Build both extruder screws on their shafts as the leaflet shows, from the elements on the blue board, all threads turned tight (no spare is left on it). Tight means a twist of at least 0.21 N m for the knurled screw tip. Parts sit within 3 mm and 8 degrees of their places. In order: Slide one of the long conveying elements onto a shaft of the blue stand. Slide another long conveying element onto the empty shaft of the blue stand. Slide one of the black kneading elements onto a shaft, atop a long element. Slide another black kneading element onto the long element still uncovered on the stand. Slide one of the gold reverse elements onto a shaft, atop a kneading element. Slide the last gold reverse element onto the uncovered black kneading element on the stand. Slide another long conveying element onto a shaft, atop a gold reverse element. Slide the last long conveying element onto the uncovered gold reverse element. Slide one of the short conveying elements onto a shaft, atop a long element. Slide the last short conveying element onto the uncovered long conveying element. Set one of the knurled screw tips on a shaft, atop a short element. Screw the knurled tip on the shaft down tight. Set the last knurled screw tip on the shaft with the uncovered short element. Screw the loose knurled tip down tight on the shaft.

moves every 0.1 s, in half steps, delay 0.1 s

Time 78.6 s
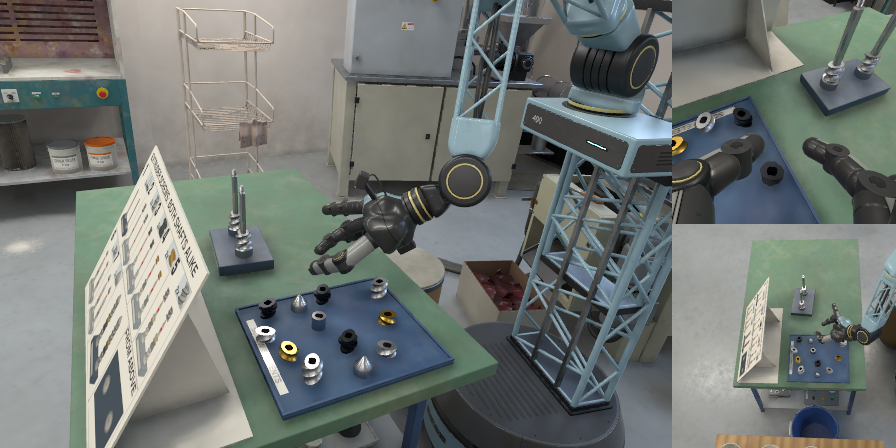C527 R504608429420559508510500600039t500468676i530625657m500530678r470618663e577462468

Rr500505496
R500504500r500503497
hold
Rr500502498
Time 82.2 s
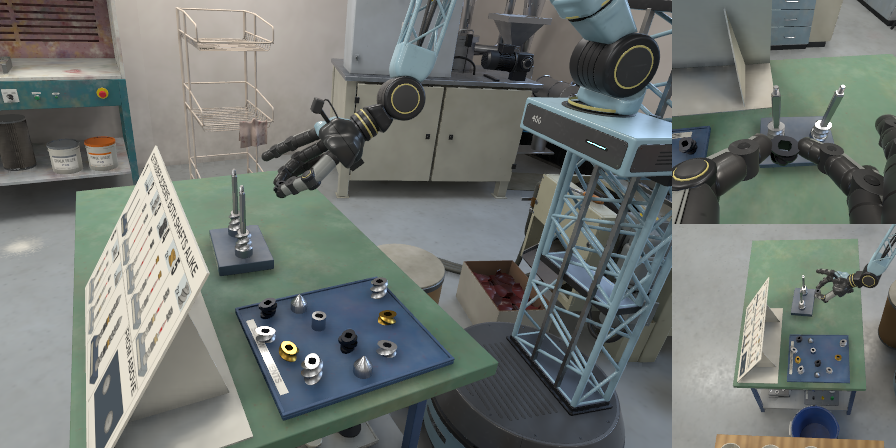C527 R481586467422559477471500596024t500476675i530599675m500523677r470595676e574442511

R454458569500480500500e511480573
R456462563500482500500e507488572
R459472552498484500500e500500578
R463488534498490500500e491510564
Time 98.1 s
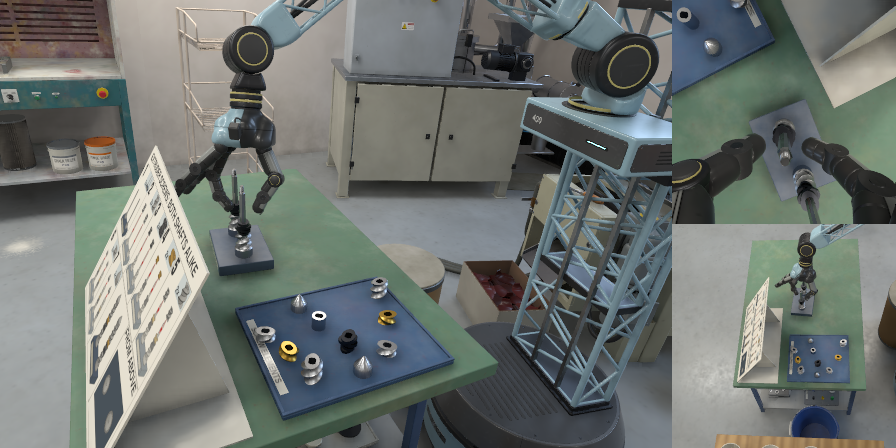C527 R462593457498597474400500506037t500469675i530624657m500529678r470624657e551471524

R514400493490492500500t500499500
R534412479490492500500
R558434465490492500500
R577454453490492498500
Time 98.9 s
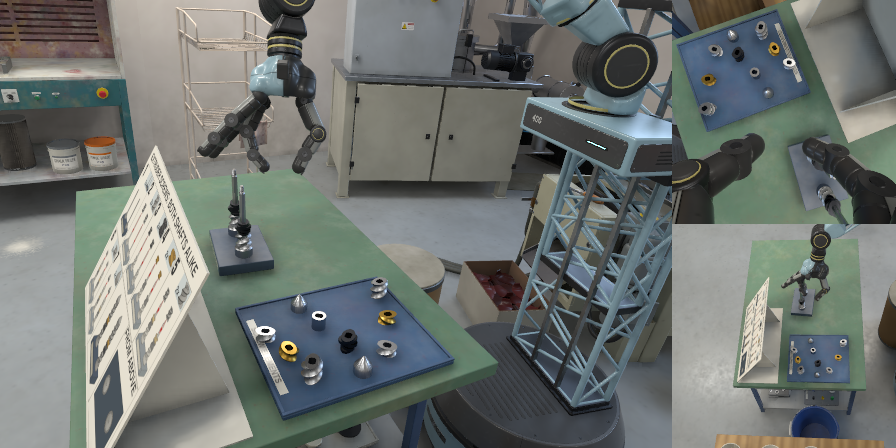C527 R485569444501592462400500496038t500468676i530625657m500529678r470625657e565451530

R589500445490492498500e520478509
R591500446490492498500e519480507
R590500444490492498500
R589504445490492498500
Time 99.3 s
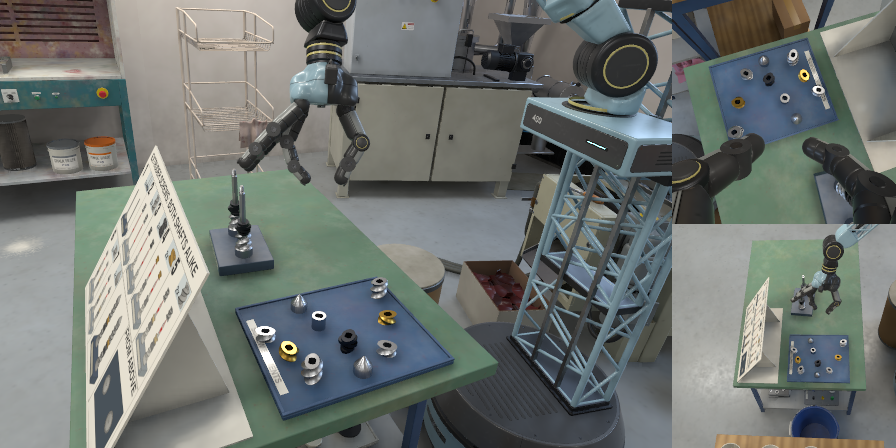C527 R503569433504590456400500491038t500468676i530625657m500529678r470625657e569446532

R589510445488492499500
R589516447488492499500
R584532450490492498500
R575550454491492496500
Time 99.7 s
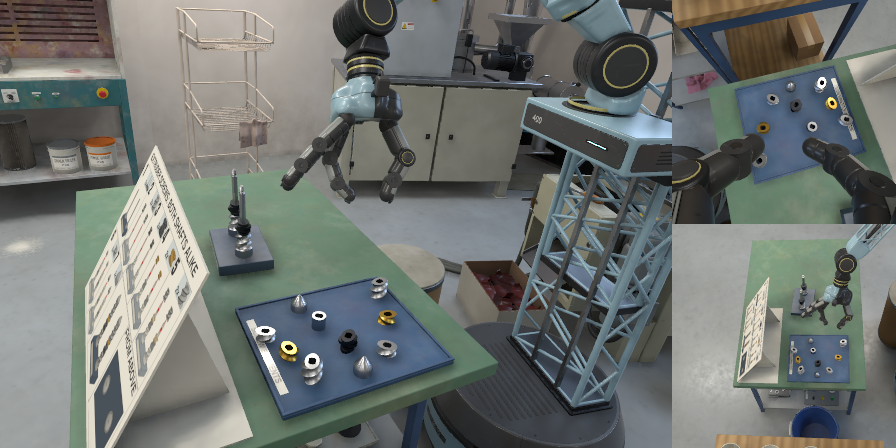C527 R521571422507586450401499485038t500468676i530625657m500529678r470625657e571443532

R558572465490494498500
R536590480488494497500
R518600492488492497500
R504604499490492498500
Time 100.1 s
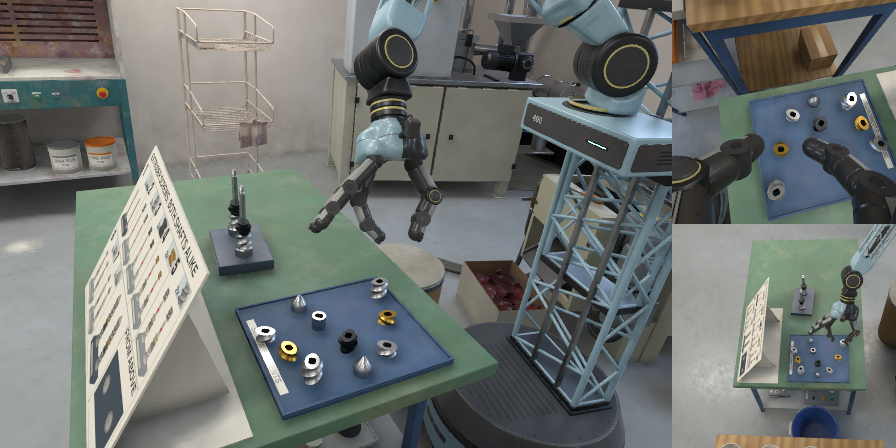C527 R532587415511583445402500480038t500468676i530625657m500529678r470625657e564451531

R500596502492494498500
R500582502492496498500
R500562502494496499500
R500544502
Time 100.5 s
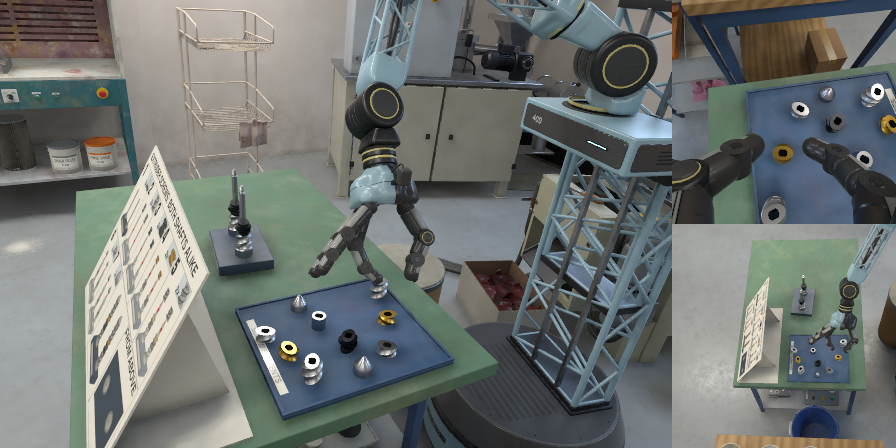C527 R532605415515579441403501476038t500468676i530625657m500529678r470625657e552470534

R500526500
R502512500
hold
hold
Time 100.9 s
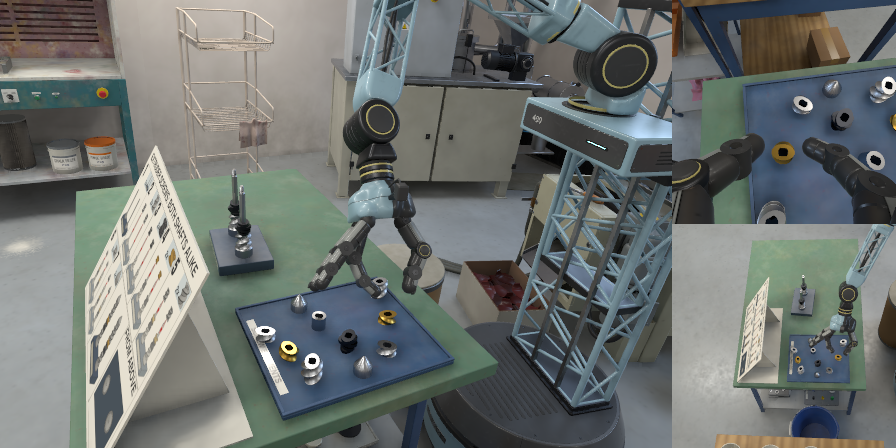C527 R532610415516579441403501475038t500468676i530625657m500529678r470625657e549476535

hold
R500514500
R498528500500500502500
R498540500
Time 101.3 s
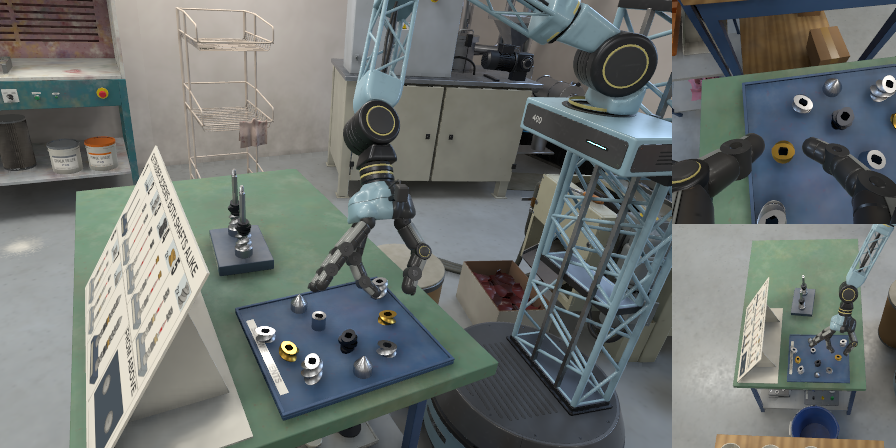C527 R532612416516579441403500475038t500468676i530625657m500529678r470625657e549476535

R500542498
R502540500
R502534500t500501500m500499500
R500526500t500504500m500496500
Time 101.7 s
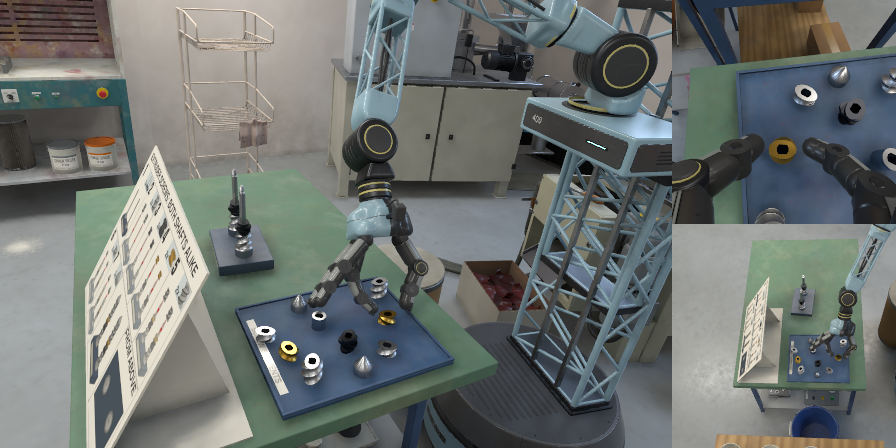C527 R532620415515579441403500475038t500468676i530625657m500529678r470625657e546482534

R500516500
R500508500t500504500m500496500
Rt500504500m500496500
Rt500504500m500496500
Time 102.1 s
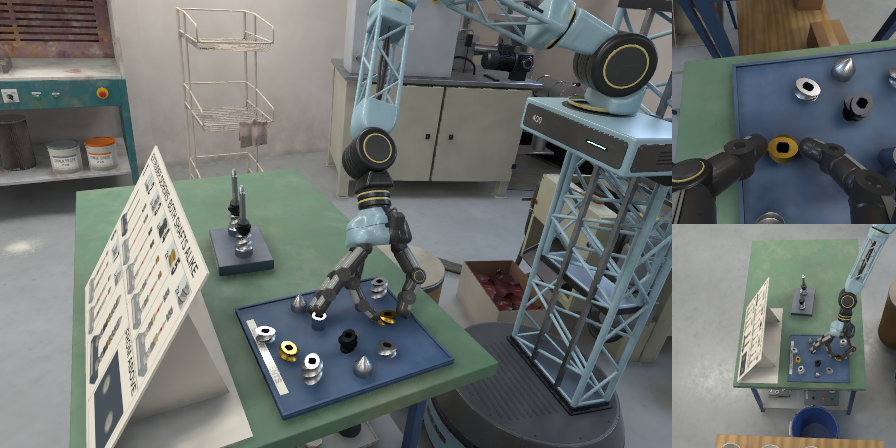C527 R532623415515579441403500475030t500472675i530625657m500525678r470625657e545486533

Rt500502500i500499501m500496499r500499501
Rt500509497i500495505m500486495r500495504
Rt500515495i500493506m500477491r500493506
Ri500493506r500492506
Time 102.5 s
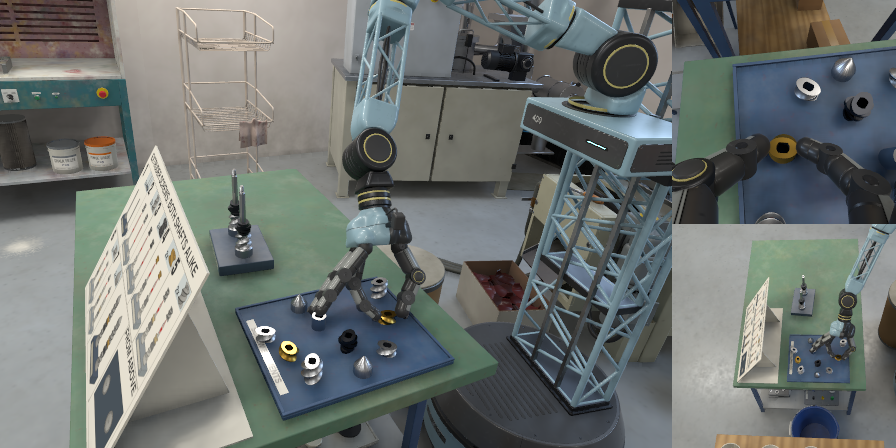C527 R532623415515579441403500475025t500474675i530623659m500522677r470622659e545485533

R500490500i500492506r500492506
R500474500i500492506m500481493r500492506
R495456511500506500500i500492506r500492505
R491444531500514500500t500507498i500492505m500491498r500492505
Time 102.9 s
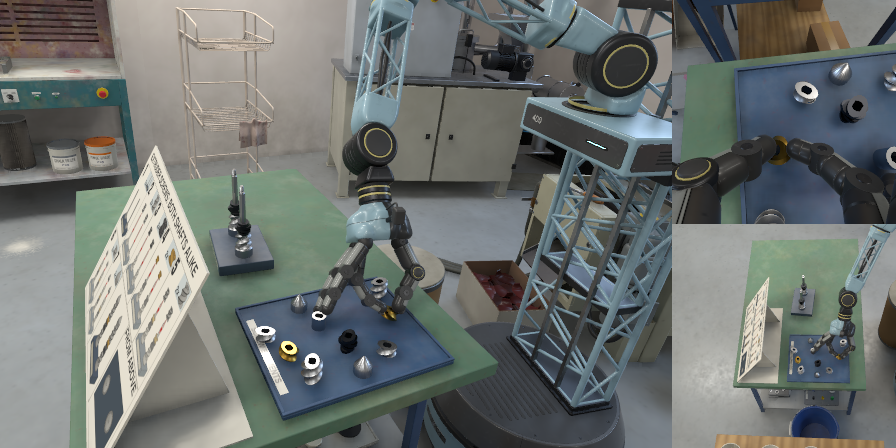C527 R532620415515579441403500475009t500480674i530613666m500512674r470613666e545484534

R484438556500524500500t500504499i500492505m500497500r500492505
R477444577500532500500t500502500i500493504m500500501r500492505
R473454588498536500500t500501500i500493504m500503501r500492504
R470462591498538500500t500499500i500497501m500504501r500495502
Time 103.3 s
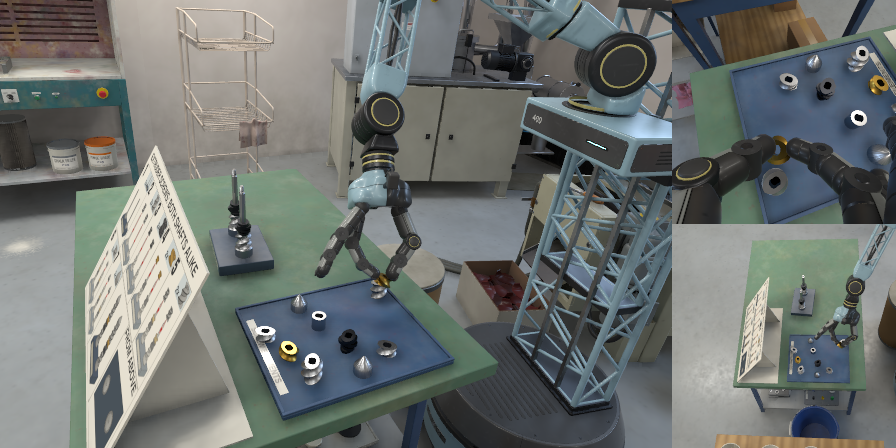C527 R528608427503579439400499493010t500479675i530604672m500513675r470603672e552471542

R469464593500540500500i500501499m500504501r500502499
R468466589500540500500t500496501i500522485m500508502r500522486
R465464586500538500500i500523484
R457464584500538500500i500516489r500519487
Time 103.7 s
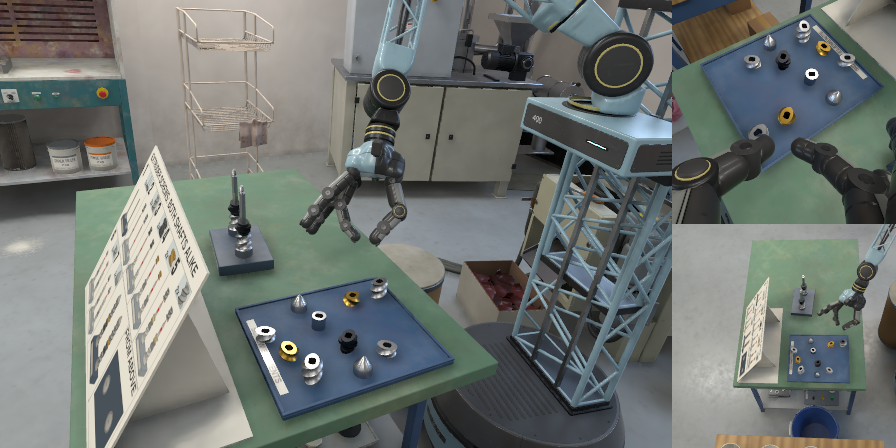C527 R521601446486579440402499521018t500478675i530614666m500519677r470611667e560461556

R448464580500538500500i500506494m500502501
R441464572500540500500
R435464567500540500500
R428464559502540500500
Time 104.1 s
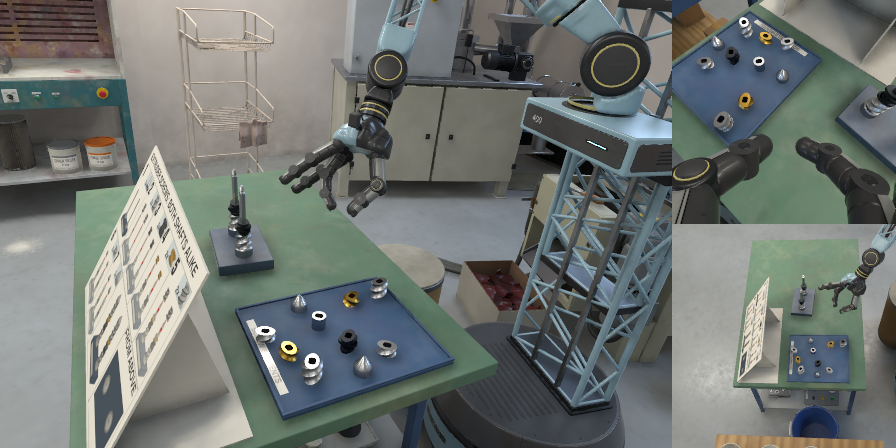C527 R509593462471578445412500547023t500476675i530624657m500522678r470624658e569453563

R424464552502540500500
R417462544502540500500
R415464537500538500500
R410464534502540500500
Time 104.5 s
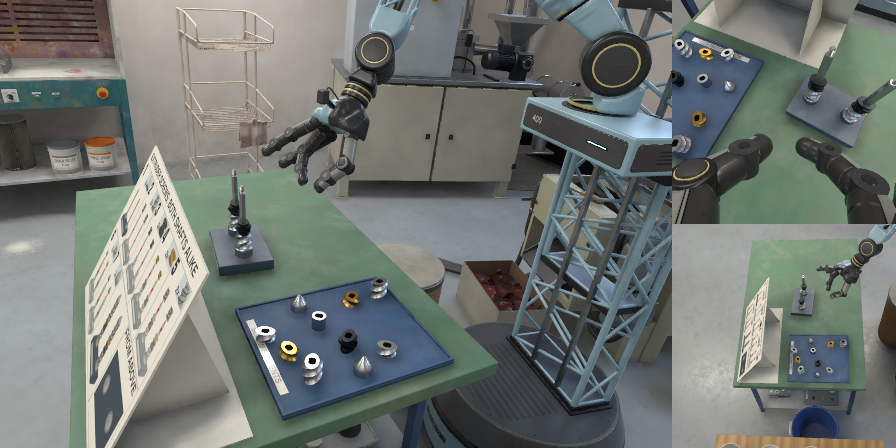C527 R493586472457578455428500570023t500476675i530624657m500522678r470624657e574445558

R410468530502540500500
R413468526502538500500
R420474524502536500500
R425480521503532503500
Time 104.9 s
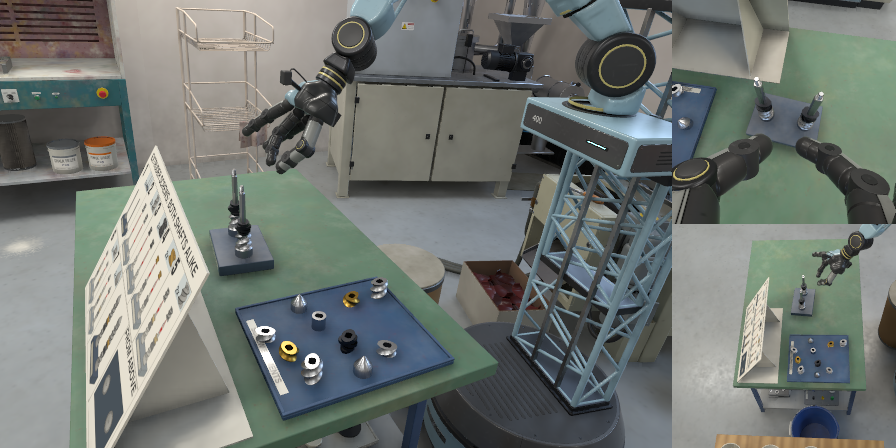C527 R475580479447579468449501586023t500476675i530624657m500522678r470624657e577439543

R438490510503524503500
R454502503502514500500
R471506501502508500500
R488506499
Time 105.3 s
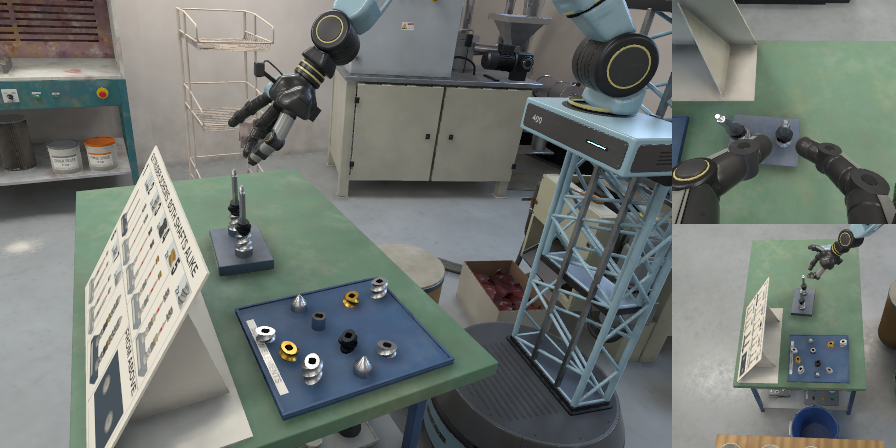C527 R463578481443579476462501592023t500476675i530624657m500522678r470624657e576439528

R499502498
hold
hold
Rt500498501m500502500
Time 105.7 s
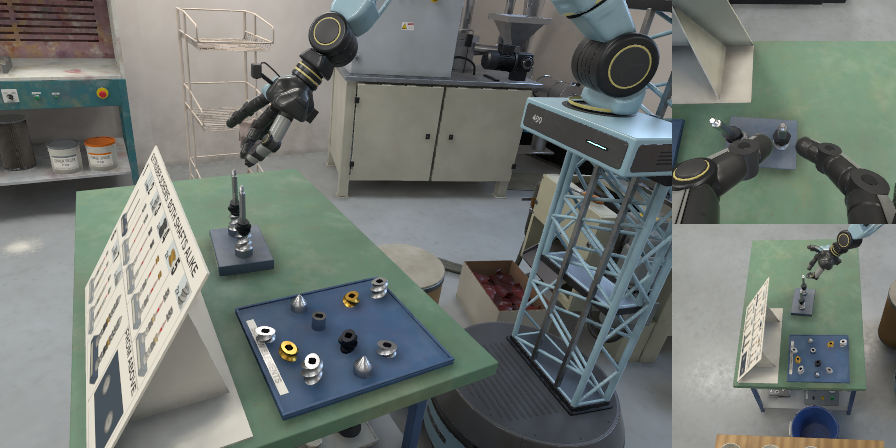C527 R463578481442579477463500593023t500476675i530624657m500522678r470624657e575439525

Rt500494501m500505500
hold
Rt500496500
hold
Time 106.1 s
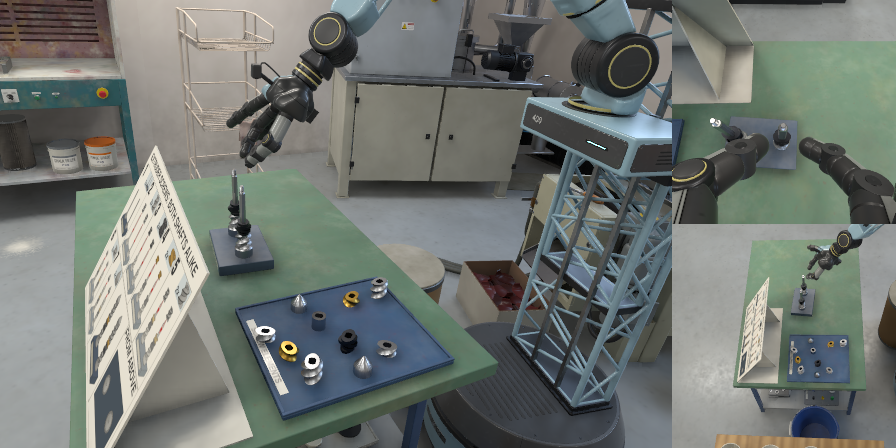C527 R463578481442579477463500593032t500472676i530624657m500526678r470624657e575439525

hold
Rt500499500m500501500
Rt500497500m500503500
R500498500
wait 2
R511506490500502500500
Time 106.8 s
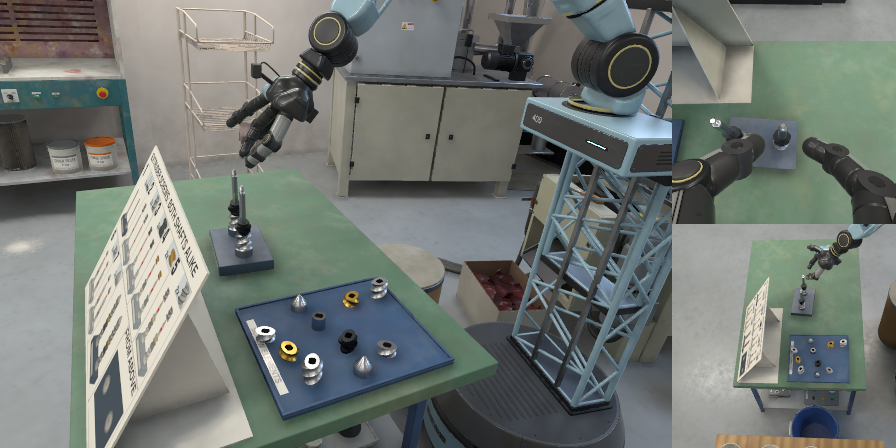C527 R463578481442579477463500593038t500468676i530624657m500530678r470624657e576439525

R522512478500506502500
R538518462500510502500
R551524451499512504500
R563530437499516504500e502500467
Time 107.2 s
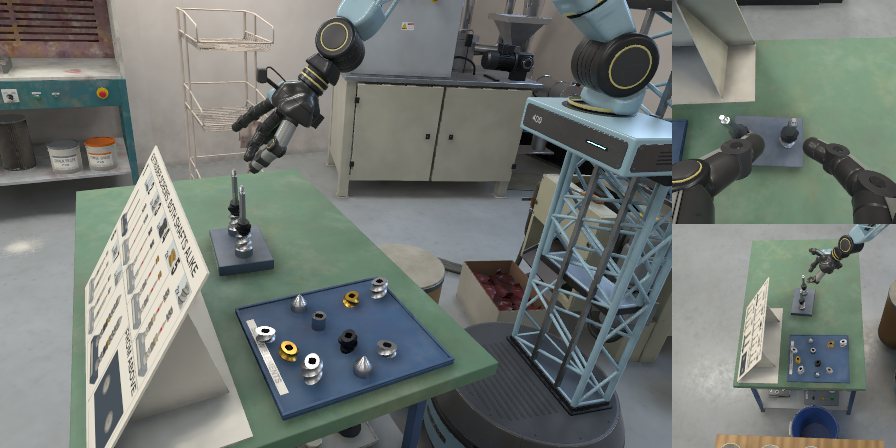C527 R467580477441578479466500594039t500468676i530624657m500530678r470624657e576439522

R570534432499518504500e500504457
R573534427499518504500
R573534427501518506500
R571534429501518506500
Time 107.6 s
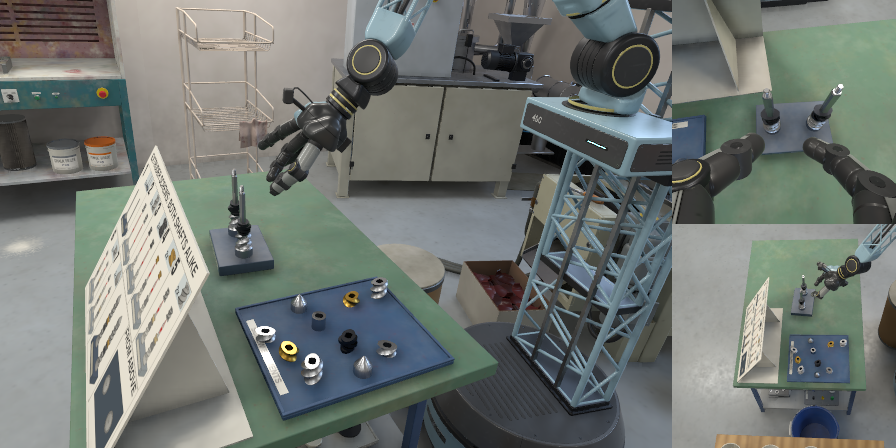C527 R480587464437576485477500597039t500468676i530624656m500530678r470624657e576439514

R571534429501518504500
R571534429501518504500
R573534427501518504500
R571534427501518506500
